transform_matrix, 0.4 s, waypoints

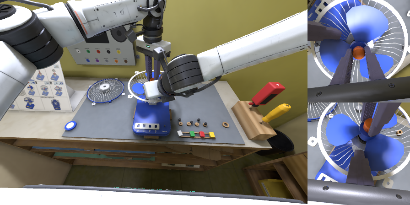R 473 13 168, 57 24 -79, 37 -93 -1, 0. L 543 24 197, 0 0 -100, 61 79 0, 28. Camera 147 4 490, 65 3 -76, 4 -100 0
right matrix: 0.733 0.371 0.571 0.473 0.283 -0.929 0.240 0.013 0.619 -0.014 -0.785 0.168; gripper: 0.000
left matrix: -0.791 0.612 -0.004 0.543 0.612 0.791 -0.002 0.024 0.002 -0.004 -1.000 0.197; gripper: 0.028

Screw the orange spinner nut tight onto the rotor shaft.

right matrix: 0.734 0.361 0.575 0.474 0.282 -0.933 0.225 0.008 0.617 -0.003 -0.787 0.167
left matrix: -0.780 0.626 -0.004 0.543 0.626 0.780 -0.002 0.025 0.002 -0.004 -1.000 0.196; gripper: 0.043
